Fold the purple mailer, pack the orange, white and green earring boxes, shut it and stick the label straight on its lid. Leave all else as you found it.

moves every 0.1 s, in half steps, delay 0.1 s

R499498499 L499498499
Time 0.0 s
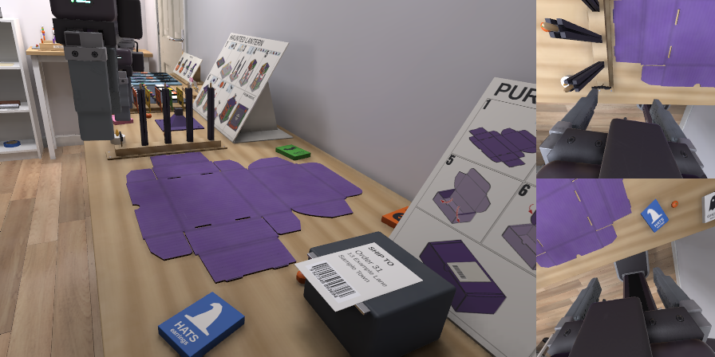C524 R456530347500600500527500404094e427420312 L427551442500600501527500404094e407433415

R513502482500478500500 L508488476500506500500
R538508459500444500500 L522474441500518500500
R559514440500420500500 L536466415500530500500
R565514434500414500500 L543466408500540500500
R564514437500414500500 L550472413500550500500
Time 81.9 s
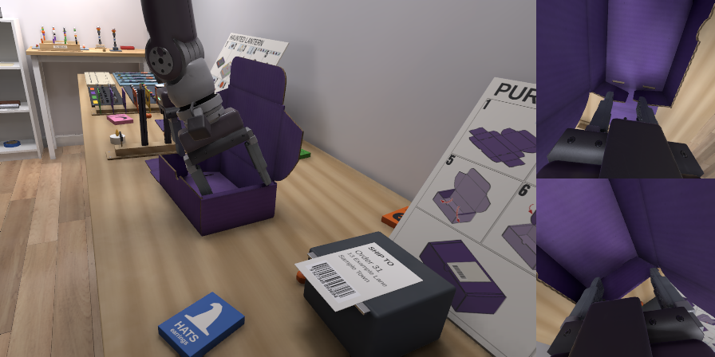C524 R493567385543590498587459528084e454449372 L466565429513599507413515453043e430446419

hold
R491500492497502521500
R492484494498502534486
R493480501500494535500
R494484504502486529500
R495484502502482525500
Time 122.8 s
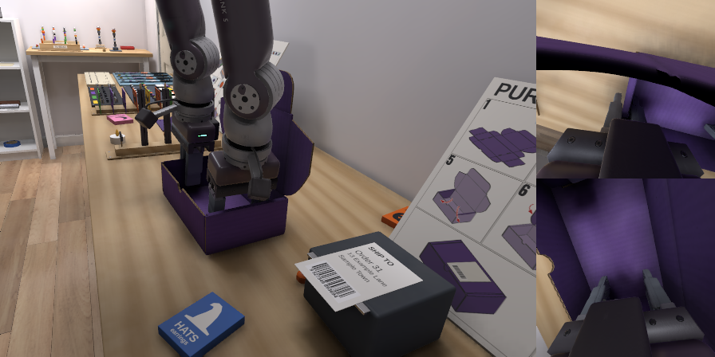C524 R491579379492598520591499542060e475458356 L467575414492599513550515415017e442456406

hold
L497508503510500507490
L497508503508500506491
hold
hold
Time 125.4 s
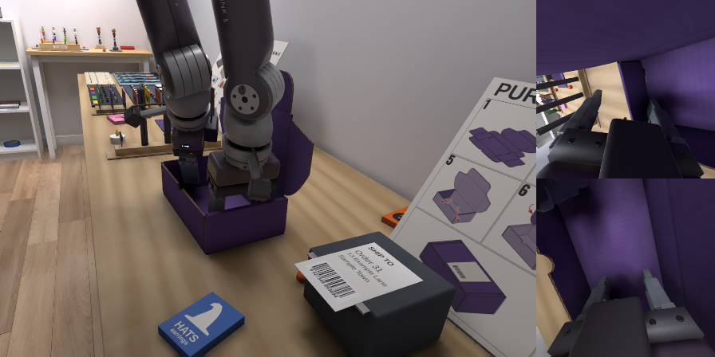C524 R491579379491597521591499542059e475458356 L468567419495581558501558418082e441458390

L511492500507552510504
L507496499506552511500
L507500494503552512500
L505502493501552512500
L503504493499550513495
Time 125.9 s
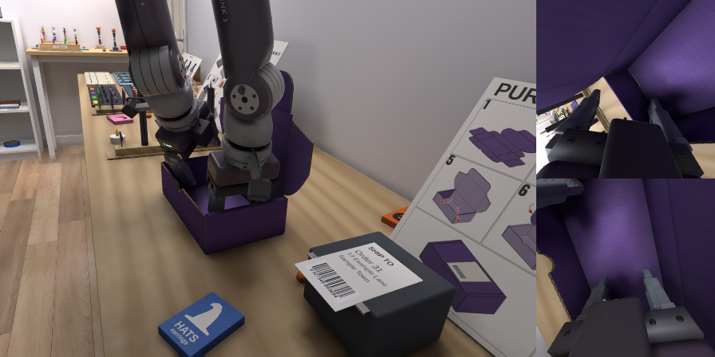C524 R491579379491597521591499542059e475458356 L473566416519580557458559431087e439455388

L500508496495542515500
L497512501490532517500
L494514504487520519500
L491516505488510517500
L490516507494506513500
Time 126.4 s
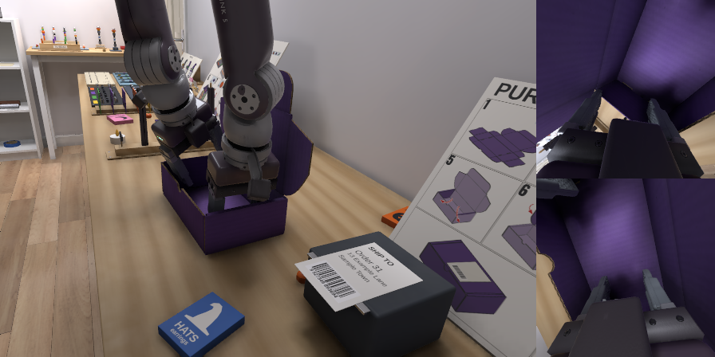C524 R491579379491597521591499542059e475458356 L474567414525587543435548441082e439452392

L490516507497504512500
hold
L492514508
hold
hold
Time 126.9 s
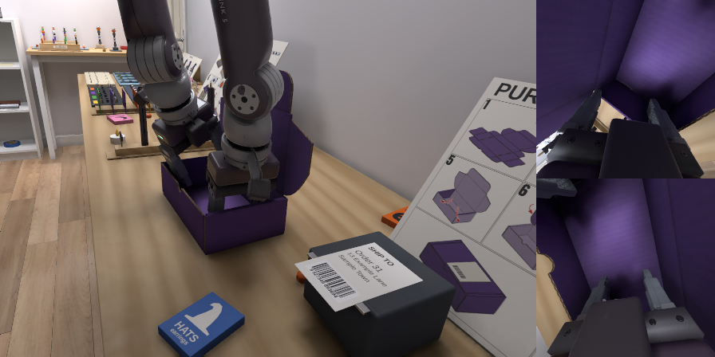C524 R491579379492597521591499542059e475458356 L474568414524587542434547441083e439452393

L490512507494506513500
L489512504492506514500
L487516505
L487522505
L482528505497504512500
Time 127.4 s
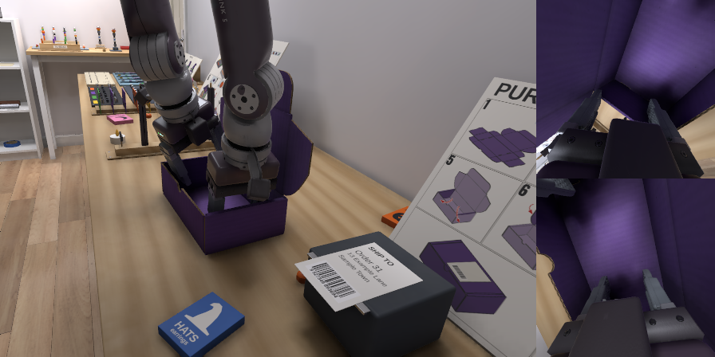C524 R491579379492597521591499542059e475458356 L474568414523589540433544441083e439451394

L481532505
L479538504
L476540505495502511500
L478540506
hold
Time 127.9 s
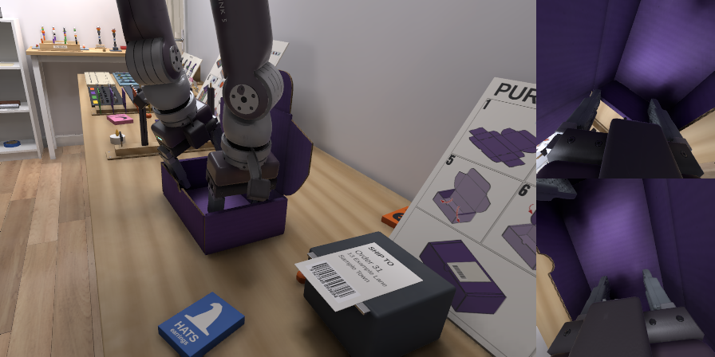C524 R491579379492597521591499542059e475458356 L474568414525587542434547442085e439453393

hold
L476540505491500516507
L476544505
hold
R502502501500500500500 L502502501500500500510
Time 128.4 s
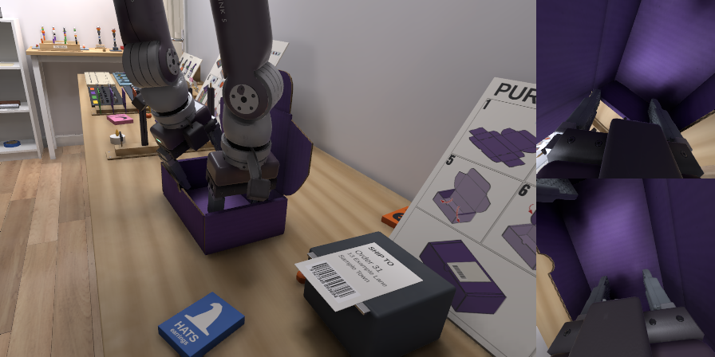C524 R491579379492597521591499542059e475458356 L474569414526586543434549442086e439453392

hold
L505500504497500501492
L495502502
hold
R499496502 L496500500496498505496
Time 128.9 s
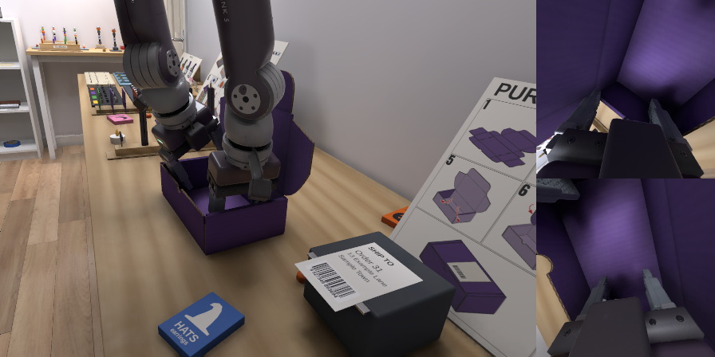C524 R491579379491597521591499542060e474458356 L475569414527586543435550443086e438453392

R499472502 L494492499485498513500
R500444500 L492484499474496524500
R496424498500502500510 L493476497466496527500
R496412489498512499500 L491468496465506526500
R496402479497526501500 L481458498467508520512
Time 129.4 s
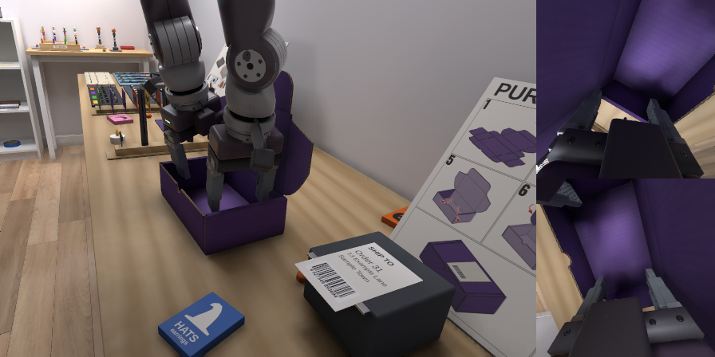C524 R492567379492597521591499540070e472449354 L474565413512596527430527434082e438448398

R494404460497552503500 L462442501473476506500
R490412443495576502500 L445430506483436495500
R489420436494590504500 L432426520487416490500
R488426438494594504500 L428428534487412490500
R488432447492594503500 L431432548489414491500
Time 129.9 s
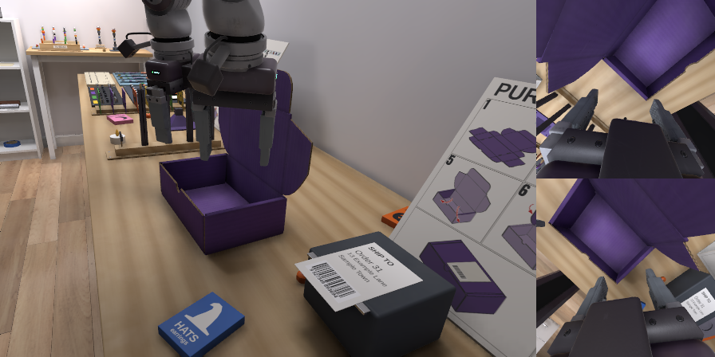C524 R491543367503598520599501483070e460427344 L462549416507599511462513408094e429432407

R491434457492594503500 L433436558490418493500
R491434461492594503500 L433438562490420493500
R491438466493588501500 L431438562491420492500
R493462477495558502500 L432438560491420492500
R496486489497524501500 L436442557491424492500
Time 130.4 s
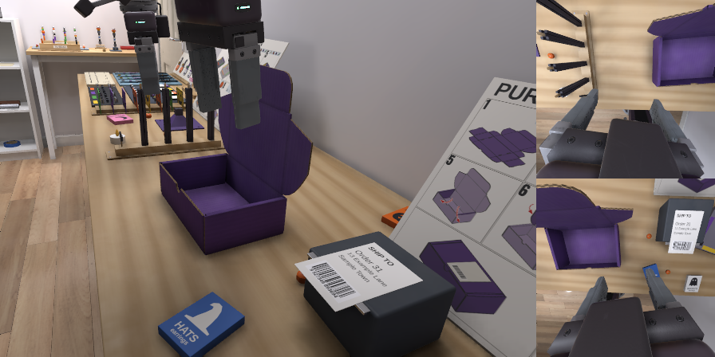C524 R489527356513599508557500418070e445414336 L445532431510599507534503406094e409416416

R499498497 L460464537495452496500
L483486514498480499500
hold
hold
hold
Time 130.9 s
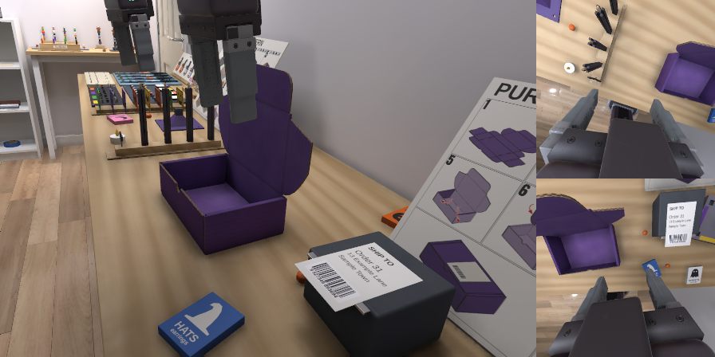C524 R489526356512599507553499415070e444413336 L438526437511599506559498419094e398411419

hold
hold
hold
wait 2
L496498498
L495496498
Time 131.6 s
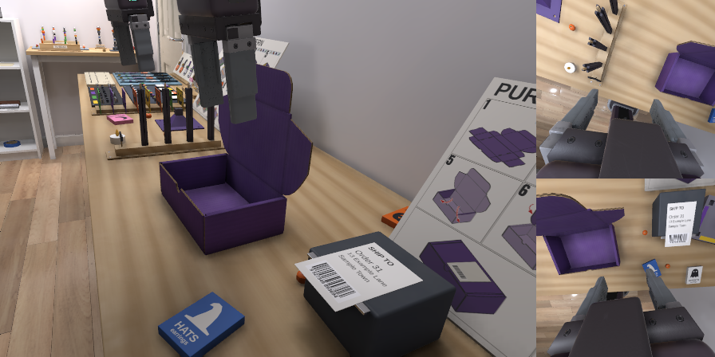C524 R489526356512599507553499415070e444413336 L438526437511599506559498419094e398410418

hold
hold
hold
hold
B507499500
B521497500
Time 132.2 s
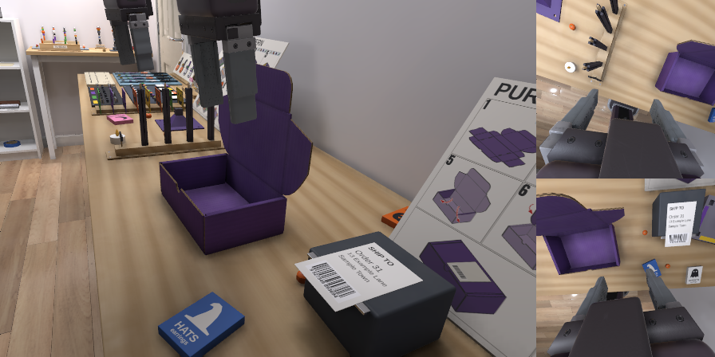C524 R489526356512599507553499415070e444413336 L437526436511599506559498419094e397410418

B536494500
B547493500
B553492500
B552492500
B545493500
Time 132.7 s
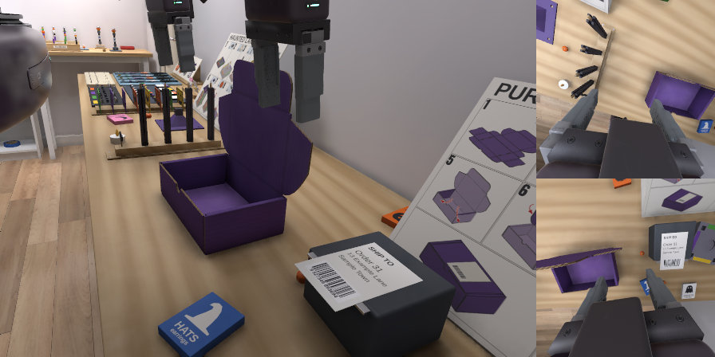C524 R510527362512599507553499415070e462414341 L459526443511599506559498419094e415410424

B532495500
L486496496 B516497500
hold
hold
hold
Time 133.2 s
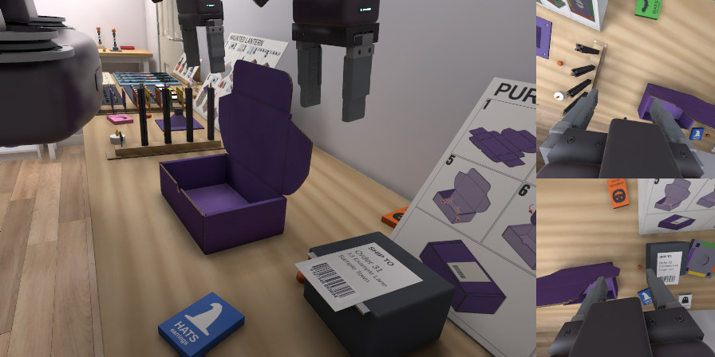C524 R520526365512599507553499415070e475413345 L469526446511599506559498419094e428410427

hold
hold
hold
hold
hold
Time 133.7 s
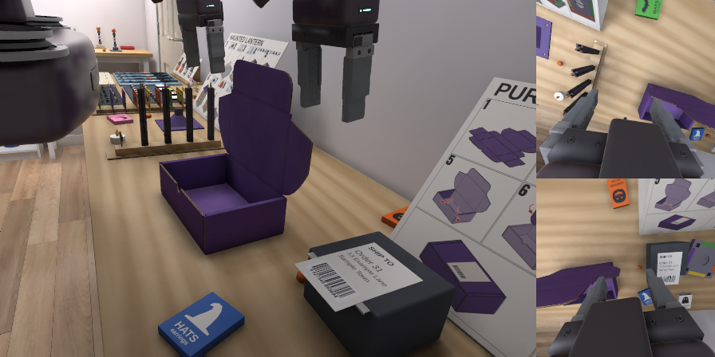C524 R521527365512599507553499415070e476414345 L469526446511599506559498419094e429410428

hold
hold
R532512523502498496504
R563526545501498492500
R579534554502498490500
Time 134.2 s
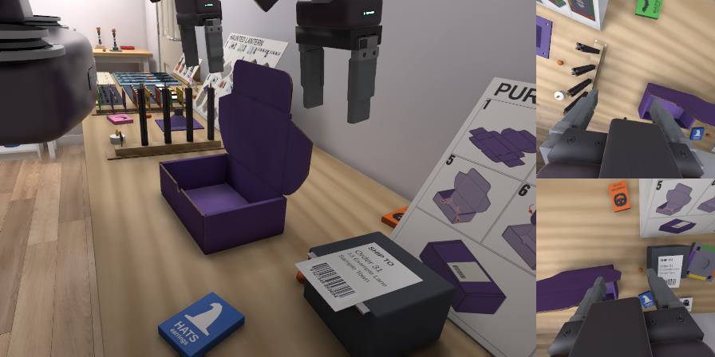C524 R522527367513599507553499415074e477415346 L469526446511599506559498419094e429410428

R579536554502496490500
R577542549501496492500
R573548543501498494500
R571558538500498496500
R566564533498498499500
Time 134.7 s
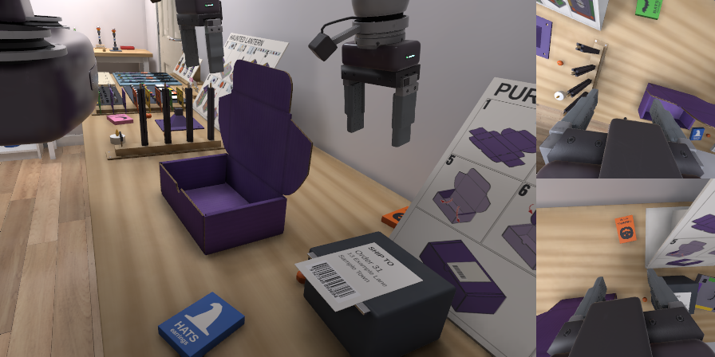C524 R542538380519598508555496417074e492428356 L469526446511599506559498419094e429410428

R564568528497498501500
R563570526497498503500
R563572526497498503500
R559568524497498501500
R537542514
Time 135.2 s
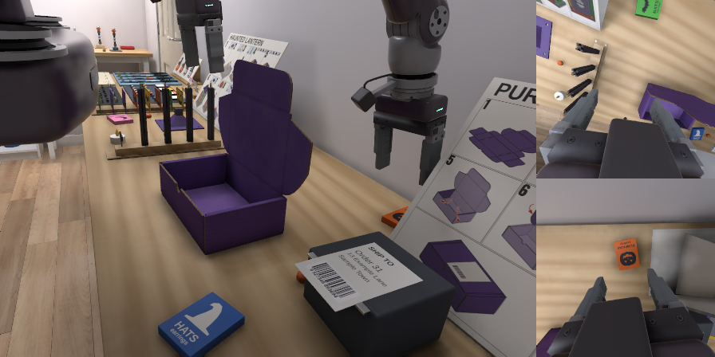C524 R561558389515599505557495418074e505452363 L469526446511599506559498419094e429410428

R514514504
R500498500501500498500
hold
R498498499
hold
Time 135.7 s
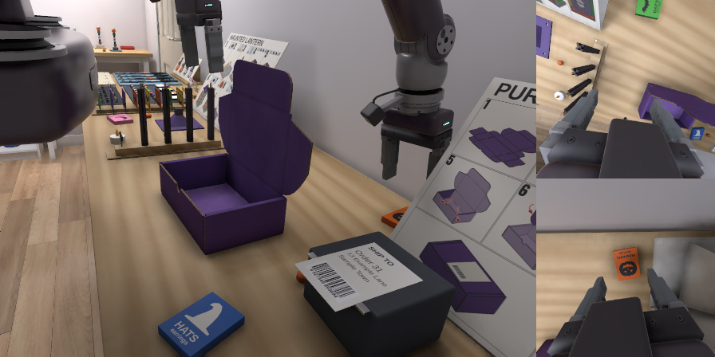C524 R564561390516599505557495418074e508460364 L469526446511599506559498419094e429410428

hold
hold
hold
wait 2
R498496499
hold
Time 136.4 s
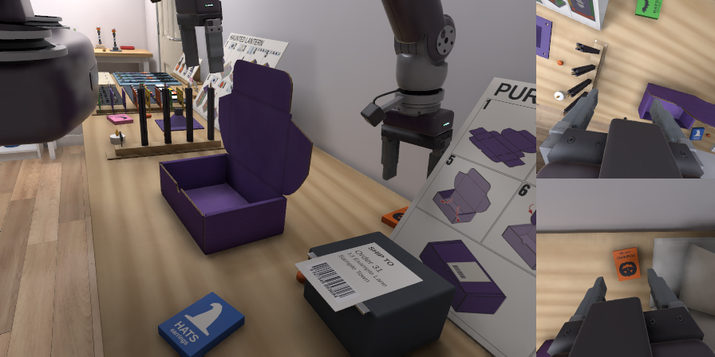C524 R564561390516599505557495418074e508460364 L469526446511599506559498419094e429410428

hold
hold
R506540496500500500497
R513578495
R514582498500502500500
R511560500
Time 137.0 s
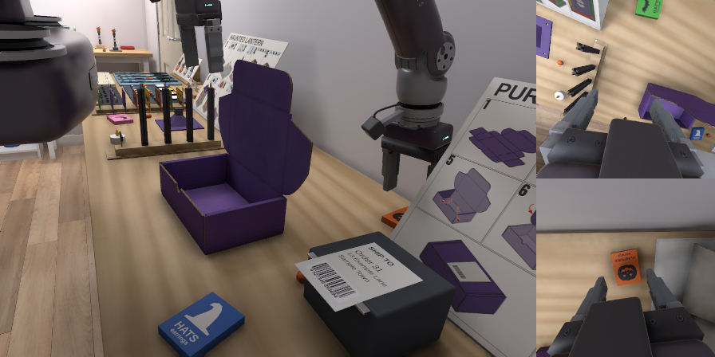C524 R565567390515599505557495418071e510467364 L469526446511599506559498419094e429410428

R504536500
R500520500
R498508499
hold
hold
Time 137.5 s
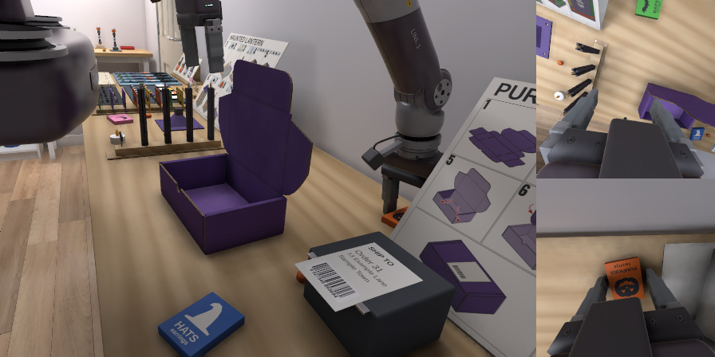C524 R568579390515599504557495418071e511477365 L469526446511599506559498419094e429410428

R498498499500500500497
hold
R498498499500500500497
hold
R498498499500500500497
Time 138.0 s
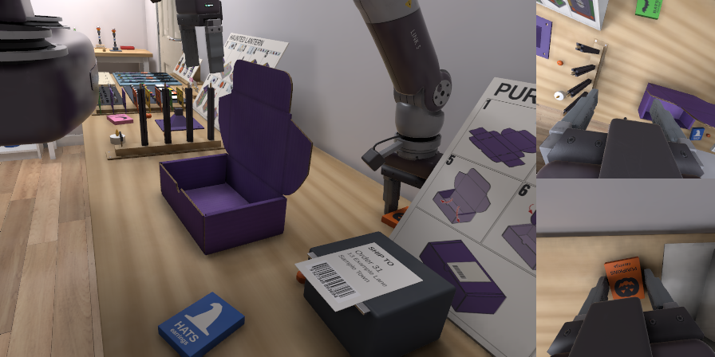C524 R568579390515599504557495418065e511477365 L469526446511599506559498419094e429410428

hold
R498498499500500500497
hold
R498498499500500500497
hold
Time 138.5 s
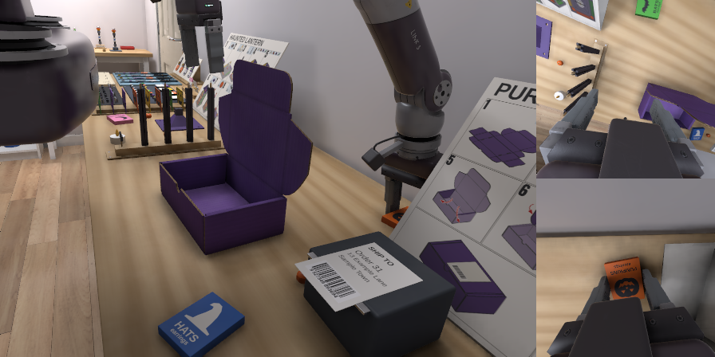C524 R568579390515599504557495418059e511477365 L469526446511599506559498419094e429410428

R498498499500500500497
hold
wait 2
R496486498
R495470498
R489448500
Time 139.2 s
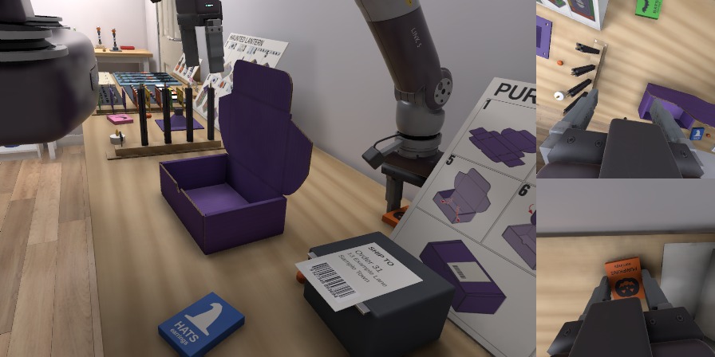C524 R568577390515599504557495418055e511476365 L469526446511599506559498419094e429410428

R481430503
R472412499501500498500
R462402492
R452402485502500496500
R445406480502500496500
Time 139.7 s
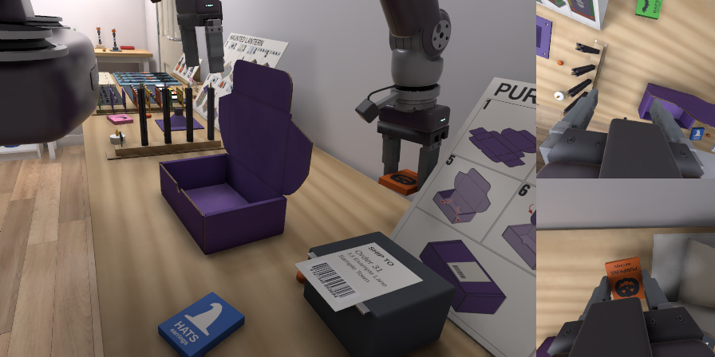C524 R561557389517598505556495418055e507456364 L469526446511599506559498419094e429410428

R441408476502500496500
R440410473502500496500
R435416469
R429424467500500500500
R420440458499502502500
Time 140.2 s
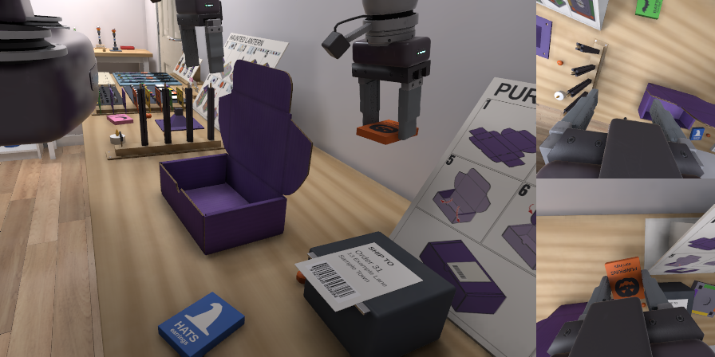C524 R548537383521598507556494418055e493431357 L469526446511599506559498419094e429410428

R413458451498504505500
R407474444497504507500
R405482443498504510500
R401488443498504510500
R400494449498504510500
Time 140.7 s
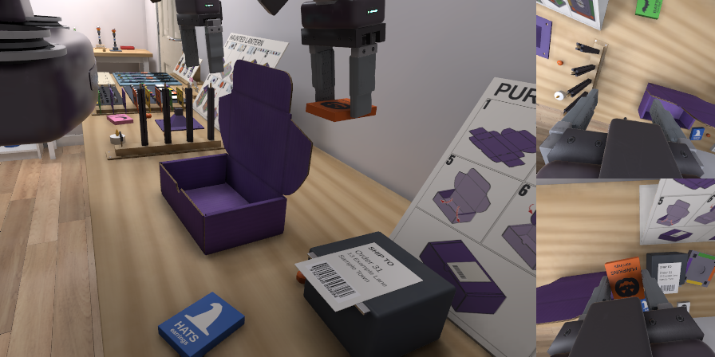C524 R523527369517598505554495416055e477416348 L469526446511599506559498419094e429410428

R397506455495506511500
R396516467494506513500
R402534494495504511500e480506511 Le502500501
R413550523e495520531
R431562548498502504500e507536553 Le500502500
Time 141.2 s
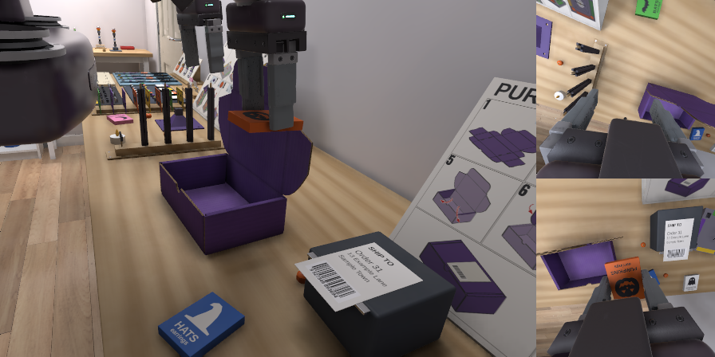C524 R499531362510600502551497414055e467411345 L469526446511599506559498419094e429410428

R444564563e510546566 Le500498500
R451564572e501554568 Le503498499
R453564578503500499500
R457556584504500495500
R462550590503500493500
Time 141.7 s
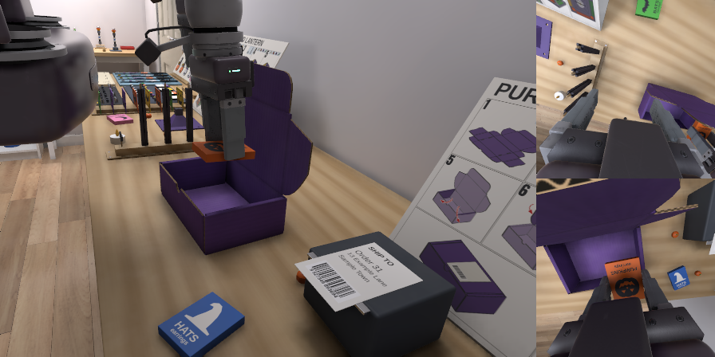C524 R485548379509600501550496414055e466423360 L469526446511599506559498419094e429410428

R468542593504498491500
R473544591504498491500
R483556558
R492572523
R497584501
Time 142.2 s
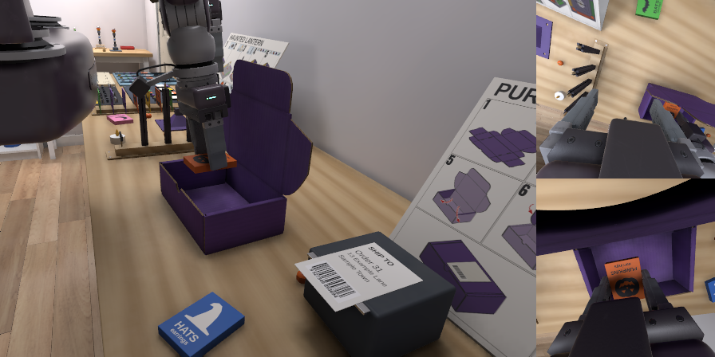C524 R479561398516599502550493414055e458438373 L469526446511599506559498419094e429410428

R499584497503500499500
R499564497
R498538499
R498516499
R498506499502500501512
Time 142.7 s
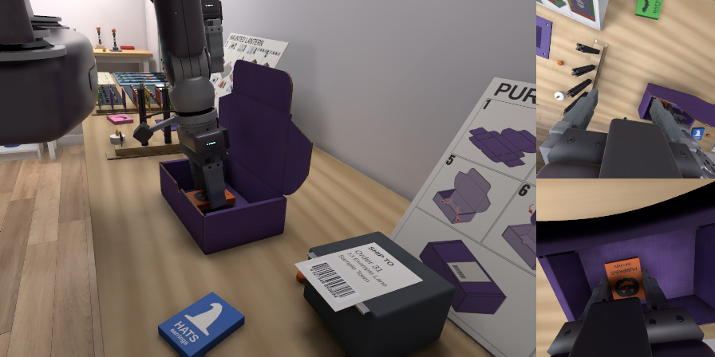C524 R479577399516599503550494414055e459455376 L469526446511599506559498419094e429410428

R498500499
hold
hold
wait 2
R498454499
R499410497500498500521
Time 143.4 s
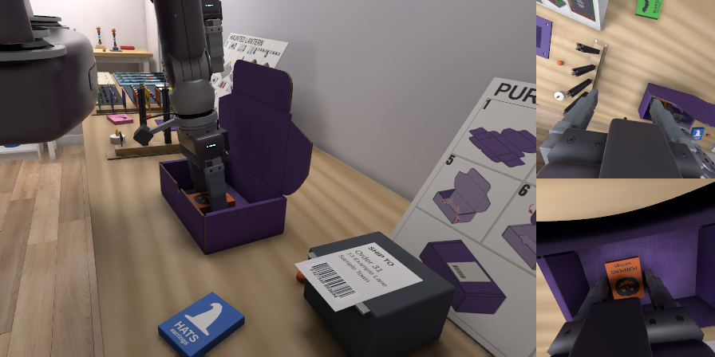C524 R478577398515599503550495414067e460456376 L469526446511599506559498419094e429410428

R505394485498494499500
R513404466496488500500
R523432438494478504500
R534458412491468505500
R540480400489462504500
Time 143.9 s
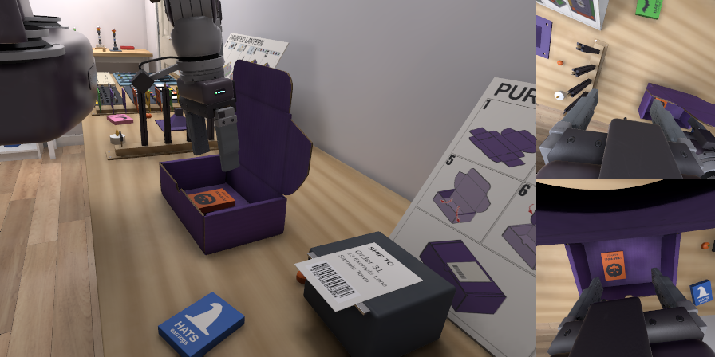C524 R482555390514599503561494421088e460434368 L469526446511599506559498419094e429410428

R540488395489462504500
R538492394489460504500
R536492393489460504500
R528494392488458503500
R521498389488456503500
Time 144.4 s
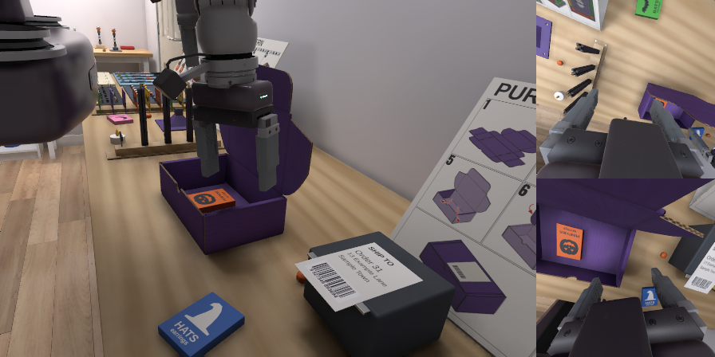C524 R493552363510600499585491448088e472428356 L469526446511599506559498419094e429410428

R511500387487454505500
R504502386487452505500
R502504387485452504500
R500506386486452502500
R500506386488452503500
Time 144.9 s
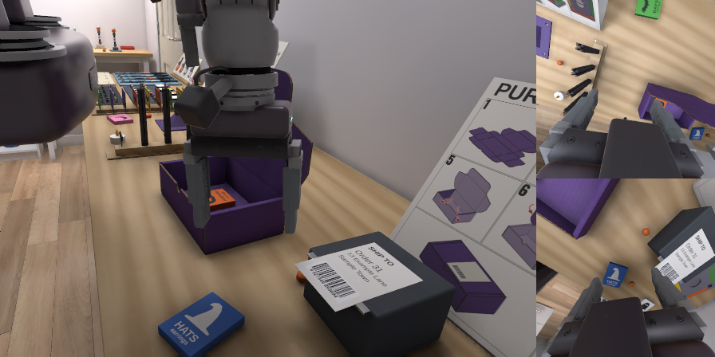C524 R496554335508599492599492488088e478428339 L469526446511599506559498419094e429410428

R500506386487454505506
R500510386487458505500e506512431
R499514388488462503500e505518428
R498516390490464502500e498522429 Le500502500
R498518390490468502500
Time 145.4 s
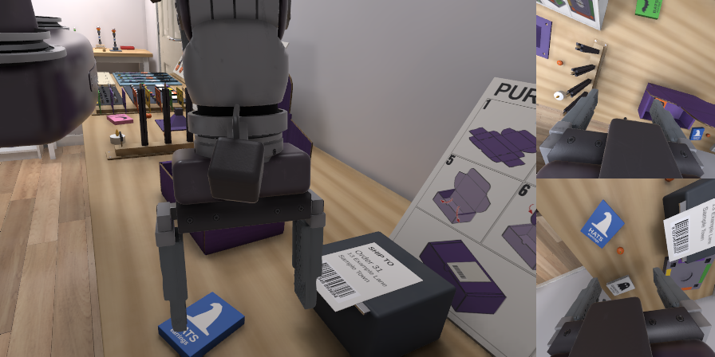C524 R497557306508599486596496527094e479431320 L469526446511599506559498419094e429410428

R498520390490470502500
R498518396490472502500
R497510433493482501500
R497502472496492500500
hold
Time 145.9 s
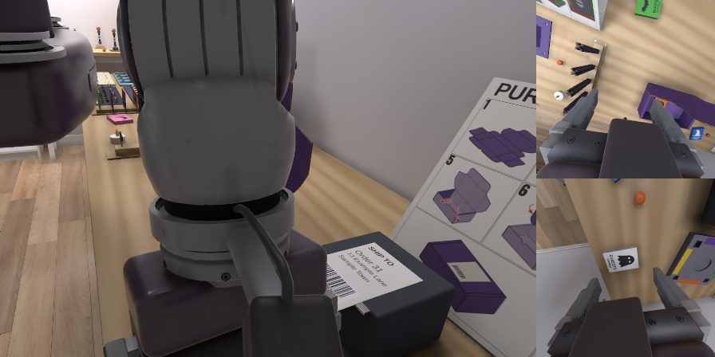C524 R498561283510598483588500547094e478437303 L469526445511599506559498419094e429410428

hold
hold
hold
hold
hold
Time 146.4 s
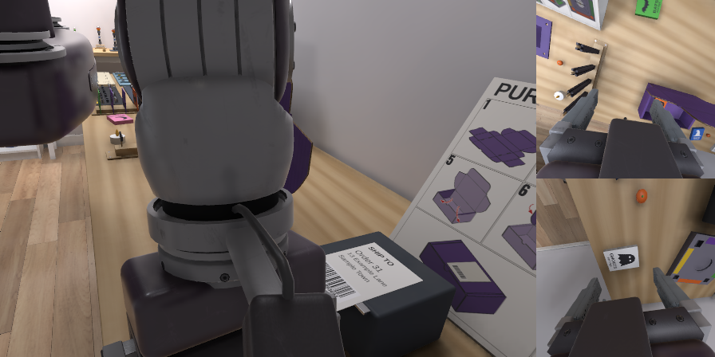C524 R497561283510598482588500548094e478437303 L469526446511599506559498419094e429410428

R493542501500504500500
R488582501500506500500
R492584499
R499560493
R501536494
